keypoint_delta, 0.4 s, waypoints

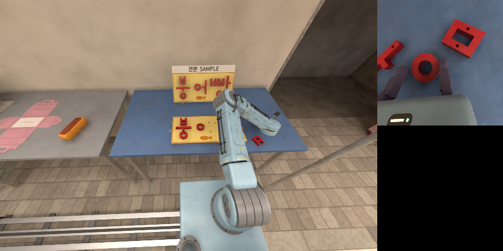R 534 689 555, 40 67 63, 84 0 -53, 66. Camera 1516, 0 78 62, 100 0 0

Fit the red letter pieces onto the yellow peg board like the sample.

R497507501
